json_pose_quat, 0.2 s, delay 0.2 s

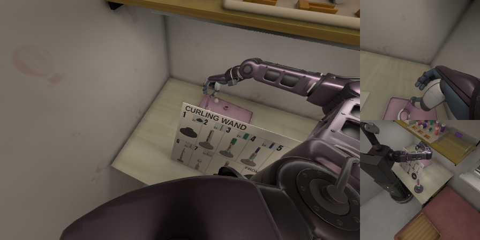R 480 -232 921, -14 27 -95, 88 48 1, 23, tips 13 21 104, 20 56 105, 5 57 105, -8 34 55, -18 33 50. Base. Camera 115 -17 1360, 49 -10 -87, -20 -98 0
{"arm": {"position": [0.480, -0.232, 0.921], "rotation": [0.131, -0.502, -0.851, -0.084], "gripper": 0.023, "thumb": [0.013, 0.021, 0.104], "index": [0.020, 0.056, 0.105], "middle": [0.005, 0.057, 0.105], "ring": [-0.008, 0.034, 0.055], "little": [-0.018, 0.033, 0.050]}, "base": [0.000, 0.000, 0.000]}

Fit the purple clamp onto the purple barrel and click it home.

{"arm": {"position": [0.477, -0.235, 0.921], "rotation": [0.149, -0.520, -0.836, -0.092], "gripper": 0.024, "thumb": [0.013, 0.021, 0.105], "index": [0.020, 0.058, 0.105], "middle": [0.005, 0.058, 0.105], "little": [-0.017, 0.033, 0.050]}}
